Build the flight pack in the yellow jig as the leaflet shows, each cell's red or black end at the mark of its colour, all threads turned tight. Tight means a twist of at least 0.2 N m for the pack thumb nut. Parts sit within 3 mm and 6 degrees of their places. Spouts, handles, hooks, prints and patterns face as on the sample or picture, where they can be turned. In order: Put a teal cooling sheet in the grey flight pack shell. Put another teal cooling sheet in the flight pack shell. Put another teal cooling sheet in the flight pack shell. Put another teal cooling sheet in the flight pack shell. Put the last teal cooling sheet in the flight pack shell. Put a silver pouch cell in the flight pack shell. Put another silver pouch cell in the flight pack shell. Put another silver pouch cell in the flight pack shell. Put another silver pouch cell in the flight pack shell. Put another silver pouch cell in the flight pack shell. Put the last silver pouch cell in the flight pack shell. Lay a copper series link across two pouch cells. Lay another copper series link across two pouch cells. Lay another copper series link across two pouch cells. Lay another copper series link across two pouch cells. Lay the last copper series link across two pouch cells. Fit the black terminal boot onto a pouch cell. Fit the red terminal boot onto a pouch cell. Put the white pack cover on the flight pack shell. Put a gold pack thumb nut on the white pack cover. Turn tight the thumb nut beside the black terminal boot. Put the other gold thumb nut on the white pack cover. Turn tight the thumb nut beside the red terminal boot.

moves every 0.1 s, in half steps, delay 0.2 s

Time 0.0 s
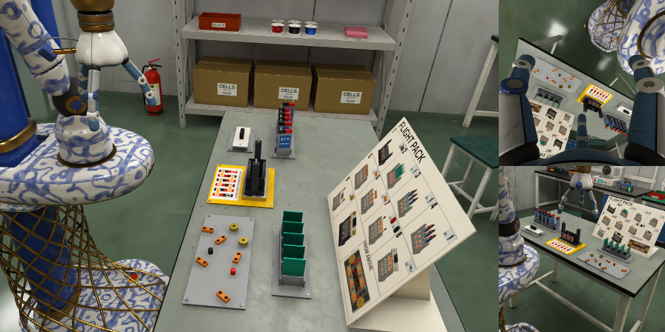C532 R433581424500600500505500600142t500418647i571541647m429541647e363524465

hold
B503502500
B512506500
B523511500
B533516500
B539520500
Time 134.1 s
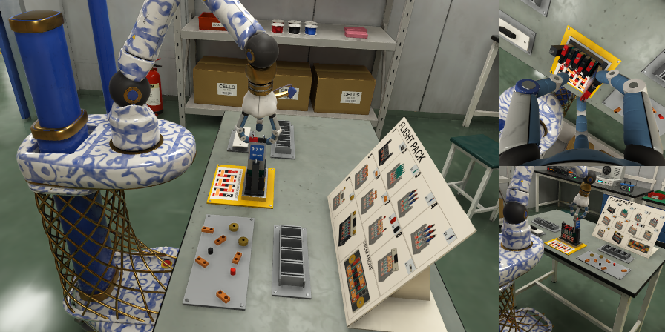C532 R509621477502597526492526404048t500469646i529516647m472515647e454526511

R499510502
R501516503500498500500m520498493
R499518502i478496492
R499516502
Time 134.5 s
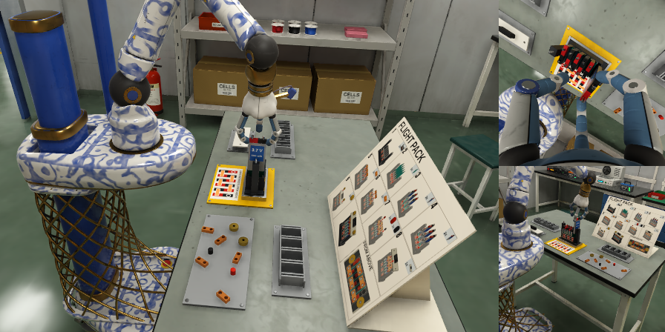C532 R509622477502597526492526404048t500469646i529516647m472515647e455526511

R499514502i477496492
R500516500m521497493
R500520500
hold
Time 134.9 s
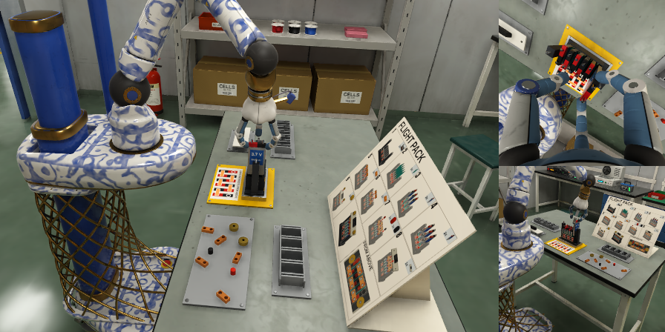C532 R509625478501597526493526404048t500469646i528516647m471516647e457527511

R498504499i477496492m522497492
hold
Ri476496492m523497492
R500502500501500498500
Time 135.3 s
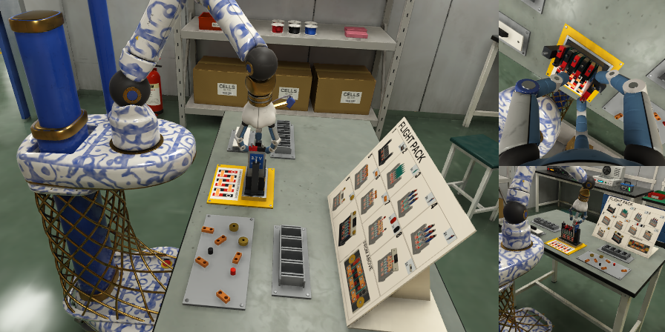C532 R509628478502597526493526404048t500469646i528516647m471516647e458528511

R501522498506500499500m523497492
R499542497510500499500m524497492
R501552496514500500500i475496492
R499550494514500497500
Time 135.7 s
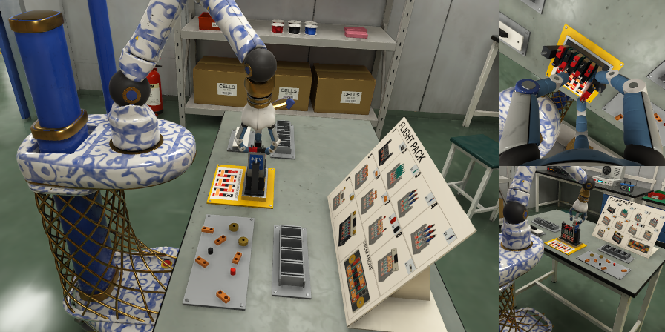C532 R509630478502596528493528404048t500469646i528516647m471516647e459529511

R499536497508500498500
R498518499t500496500i477498492m522499492
R499506502t500491501i483501494m516502494
Rt500487500i488504495m511506495
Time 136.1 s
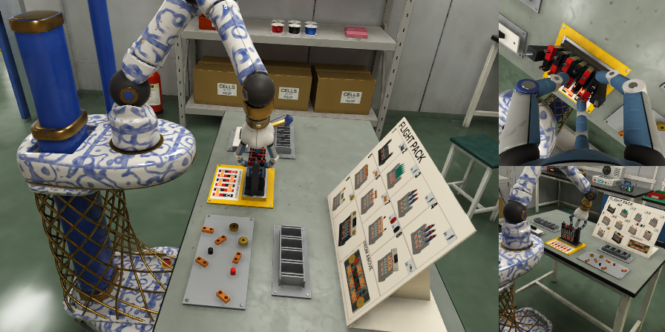C532 R509640477503593536493536407048t500469646i528516647m472516647e468534507

Ri490505495m509506495
Ri492504496m508506496
R499498497i494503497m506505497
Rt500499500i495503498m505504498
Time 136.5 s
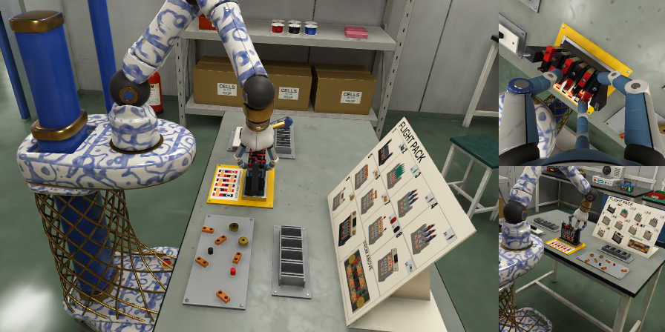C532 R509641478503593536493536407059t500458647i529520646m471520645e468534507

Ri497503499m504504499
Ri498503499m502504500
Ri500503500m501504501
Ri501503500m500504501
